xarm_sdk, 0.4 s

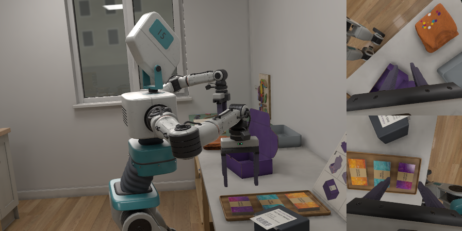R 291 -385 102, 1 0 -100, -95 32 -1, 98. L 486 210 202, 0 0 -100, 73 68 0, 44. Base. Camera -211 -1413 559, 25 95 -17, 96 -26 -7
right.set_servo_cartesian([291.2, -385.0, 102.5, -179.7, 0.1, -108.8])
right.set_gripper_position(649)
left.set_servo_cartesian([485.7, 209.6, 202.1, 179.9, 0.1, 133.0])
left.set_gripper_position(290)
base.move(0.0, 0.0, 0.0)

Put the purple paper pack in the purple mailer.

right.set_servo_cartesian([287.9, -382.2, 34.5, -179.8, 0.0, -108.3])
right.set_gripper_position(596)
left.set_servo_cartesian([485.7, 209.5, 202.0, 179.9, 0.0, 133.0])
